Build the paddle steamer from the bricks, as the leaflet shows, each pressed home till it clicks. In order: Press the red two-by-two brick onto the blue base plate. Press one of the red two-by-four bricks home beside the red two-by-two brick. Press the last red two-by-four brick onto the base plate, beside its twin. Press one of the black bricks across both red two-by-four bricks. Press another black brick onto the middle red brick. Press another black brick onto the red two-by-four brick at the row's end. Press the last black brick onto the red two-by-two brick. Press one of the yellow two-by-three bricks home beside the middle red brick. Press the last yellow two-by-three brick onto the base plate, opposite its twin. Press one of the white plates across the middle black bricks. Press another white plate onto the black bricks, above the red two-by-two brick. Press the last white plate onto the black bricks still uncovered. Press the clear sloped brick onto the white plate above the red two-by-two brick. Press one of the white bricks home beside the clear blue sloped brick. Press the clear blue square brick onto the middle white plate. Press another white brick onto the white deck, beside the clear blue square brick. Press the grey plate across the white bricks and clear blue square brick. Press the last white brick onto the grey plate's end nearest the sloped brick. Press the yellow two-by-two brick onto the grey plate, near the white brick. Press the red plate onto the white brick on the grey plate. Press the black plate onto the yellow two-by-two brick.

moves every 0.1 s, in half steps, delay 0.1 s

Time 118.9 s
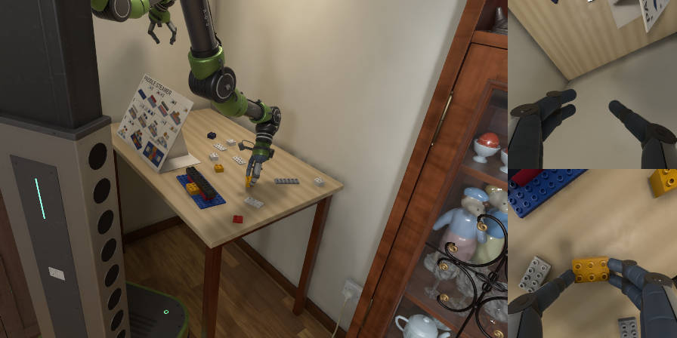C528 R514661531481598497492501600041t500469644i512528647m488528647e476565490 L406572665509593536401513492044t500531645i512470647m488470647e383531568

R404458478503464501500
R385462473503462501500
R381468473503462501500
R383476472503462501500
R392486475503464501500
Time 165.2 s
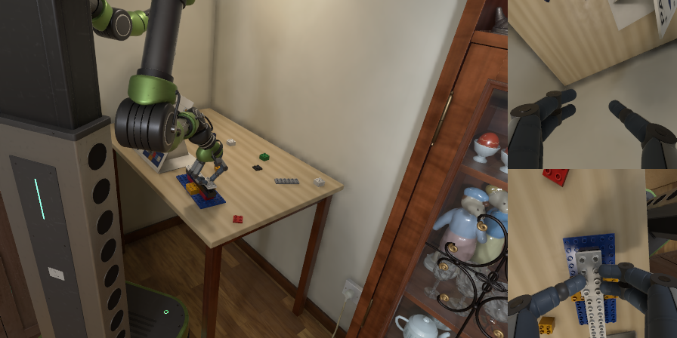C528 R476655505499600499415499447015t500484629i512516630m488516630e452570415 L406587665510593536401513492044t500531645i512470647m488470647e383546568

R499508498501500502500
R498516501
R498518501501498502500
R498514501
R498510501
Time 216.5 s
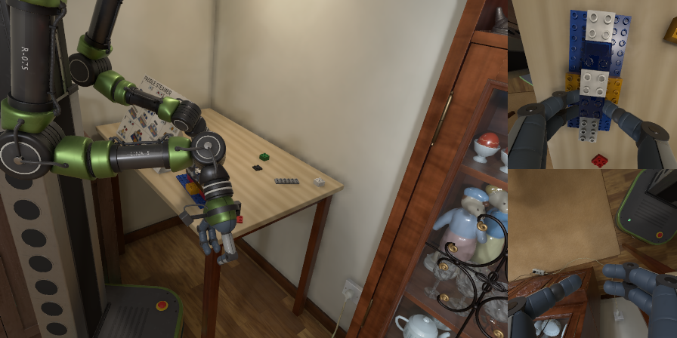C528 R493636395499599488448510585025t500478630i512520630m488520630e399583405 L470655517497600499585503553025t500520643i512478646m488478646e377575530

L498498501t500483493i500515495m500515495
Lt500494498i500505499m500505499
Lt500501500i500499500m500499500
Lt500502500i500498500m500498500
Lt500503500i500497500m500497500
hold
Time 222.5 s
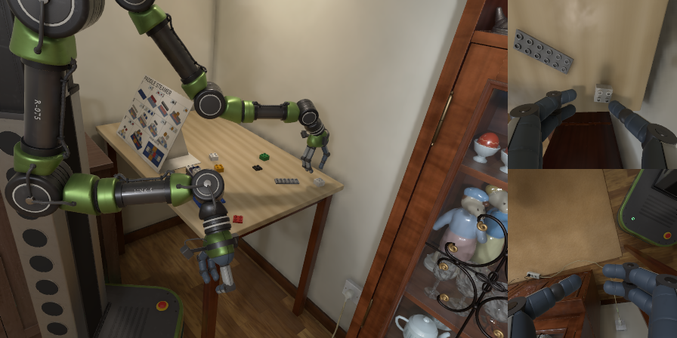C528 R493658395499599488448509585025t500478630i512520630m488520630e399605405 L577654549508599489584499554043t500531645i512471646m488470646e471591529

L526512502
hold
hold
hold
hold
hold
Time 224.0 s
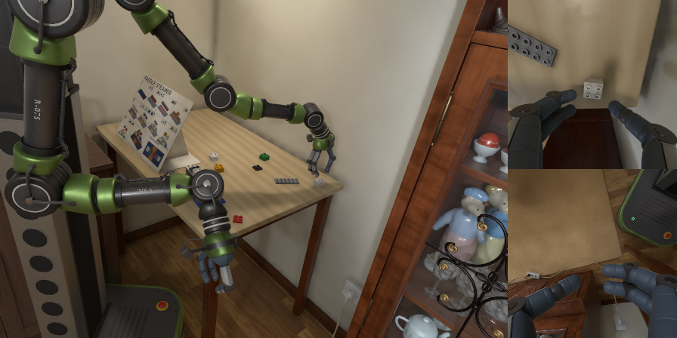C528 R493658395499599488448509585025t500478630i512520630m488520630e399605405 L582657549509598485585500552043t500531645i512471646m488470646e479585531

L499542498
L497538499
L497530499t500497500i500503500m500504500
L497518499i500502500m500502500
L497510499t500489497i500509498m500509498
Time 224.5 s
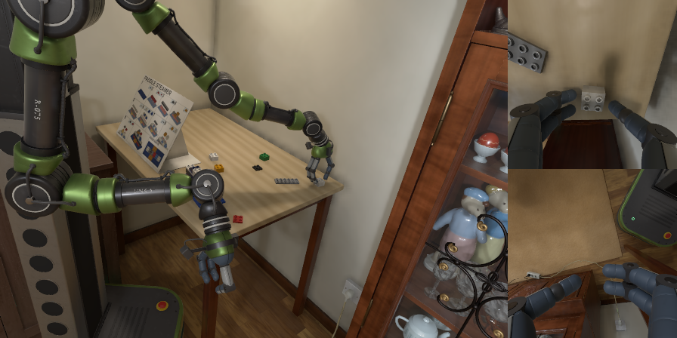C528 R493658395499599488448509585025t500478630i512520630m488520630e399605405 L582665549509598485585500552043t500530645i512471646m488471646e482582532

Lt500498500i500502500m500502500
Lt500490497i500508498m500508498
Lt500504502i500498501m500498501
Lt500499502i500502501m500502501
Lt500499500i500502500m500502500
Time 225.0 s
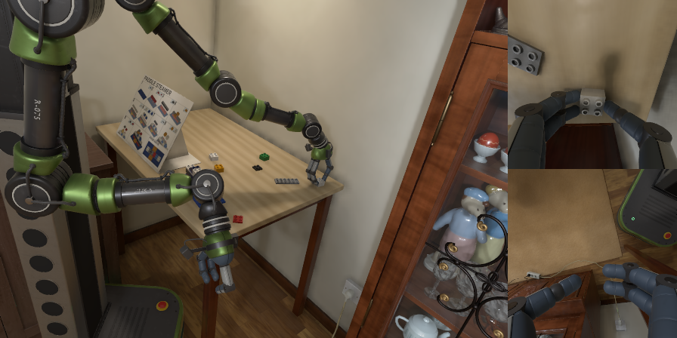C528 R493658395499599488448509585025t500478630i512520630m488520630e399605405 L582667549509598485585500552029t500523644i512477645m488477645e483581532

Lt500486495i500511497m500511497
Lt500476490i500518494m500519494
Lt500476489i500520493m500520493
Lt500478490
Lt500478491
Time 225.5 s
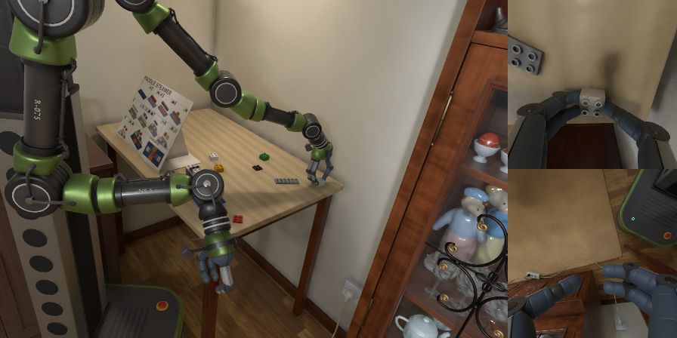C528 R493658395499599488448509585025t500478630i512520630m488520630e399605405 L582667549509598485585500552026t500521644i512478646m488478646e483581532

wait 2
L497494499
L497486499
L497472499
L495462498
L477460492
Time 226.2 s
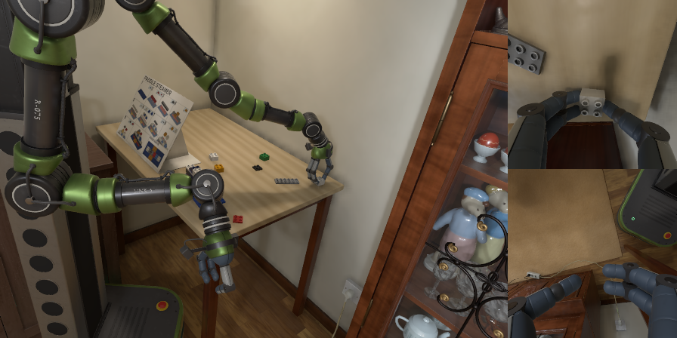C528 R493658395499599488448509585025t500478630i512520630m488520630e399605405 L582665549509598485585500552026t500521643i512478646m488478646e482582532

L452462482
L412466467
L382464456499500503500
L359464448
L350462444
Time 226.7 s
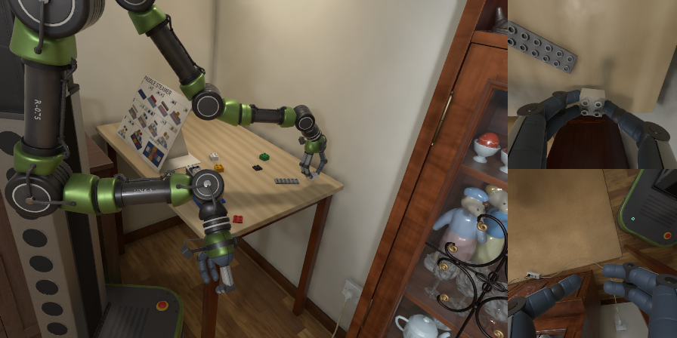C528 R493658395499599488448509585025t500478630i512520630m488520630e399605405 L571658545509598485585500552026t500521643i512478646m488478646e467594528

L345466442
L345468442497502504500
L343472443
L343474443t500479492i500520493m500520493
L342476441
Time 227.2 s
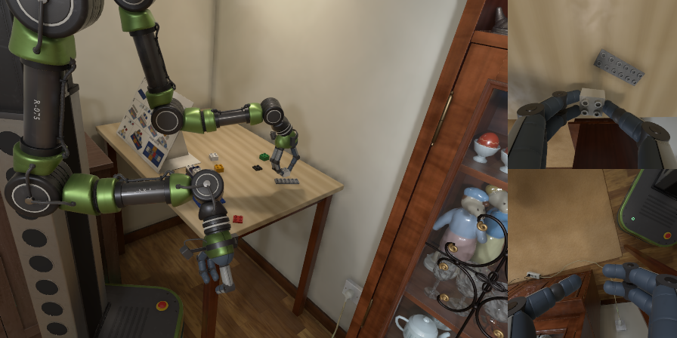C528 R493658395499599488448509585025t500478630i512520630m488520630e399605405 L541651534508598484585501552026t500521643i512478646m488478646e437606521

L342478441
L342480441497500504500
L343482443
L343486443
L345488442
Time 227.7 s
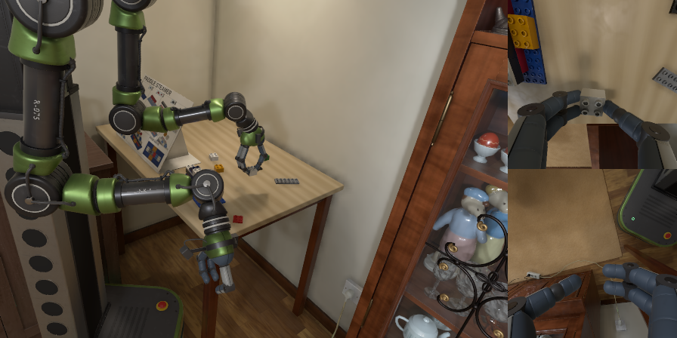C528 R493658395499599488448509585025t500478630i512520630m488520630e399605405 L510647522507598484585503552026t500521644i512479646m488478646e406607518

L351494445497500504500
L363498450
L389504461
L417506471
L452506482
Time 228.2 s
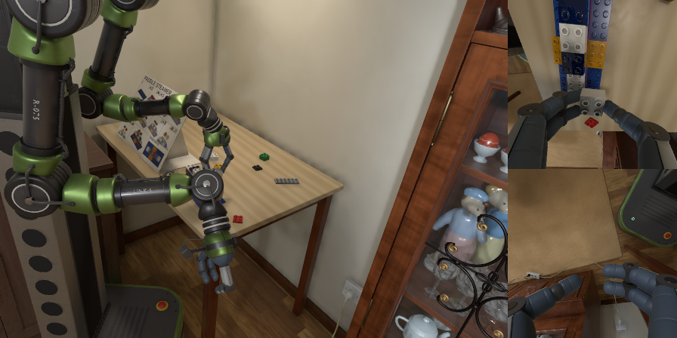C528 R493658395499599488448509585025t500478630i512520630m488520630e399605405 L481646511506598483585504552026t500521644i512479646m488478646e378598525

L477502492
hold
hold
hold
hold
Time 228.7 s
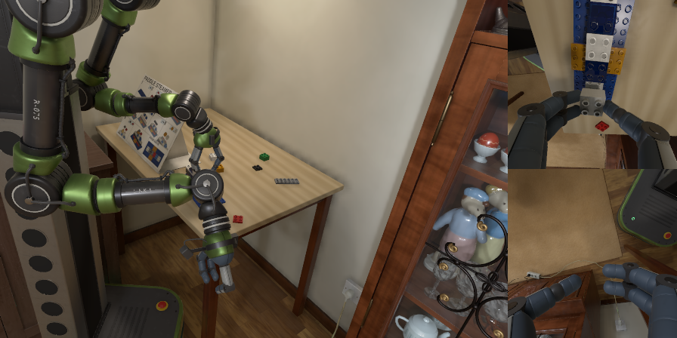C528 R493658395499599488448509585025t500478630i512520630m488520630e399605405 L475647509505598482585505552026t500521644i512479646m488478646e373595529

hold
L500502500
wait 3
L498508501
L498518501499500498500
L496526502
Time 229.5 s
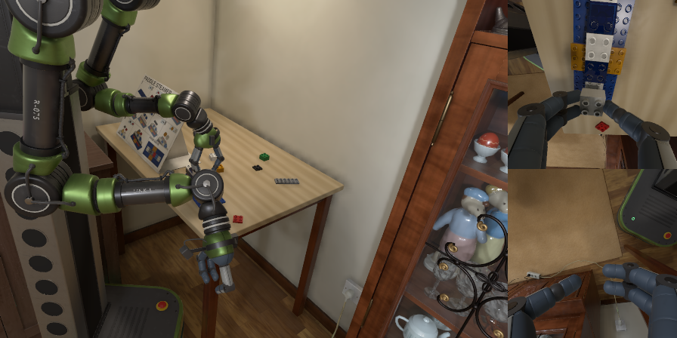C528 R493658395499599488448509585025t500478630i512520630m488520630e399605405 L475647509505598482585505552026t500521644i512479646m488478646e373595529

L497528504
L497524504
L497520504
L499514503
L498510501
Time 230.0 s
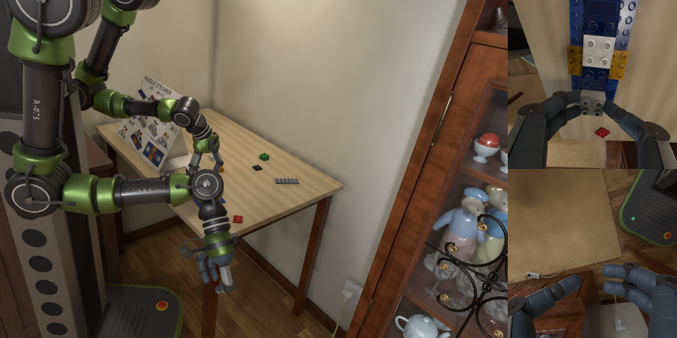C528 R493658395499599488448509585025t500478630i512520630m488520630e399605405 L475652510506598482585505552026t500521644i512479646m488478646e372594529

L498508501
L498506501
hold
hold
hold
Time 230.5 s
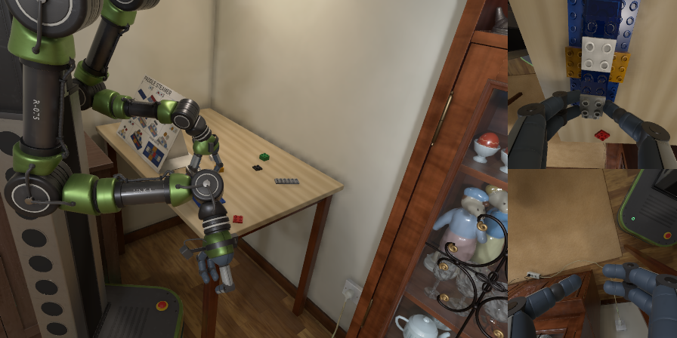C528 R493658395499599488448509585025t500478630i512520630m488520630e399605405 L474654510506598482585504552026t500521644i512479646m488478646e372594528

L500506500
L500510500t500480492m500520492
L498512501
L498516501
L498520501
L498520501
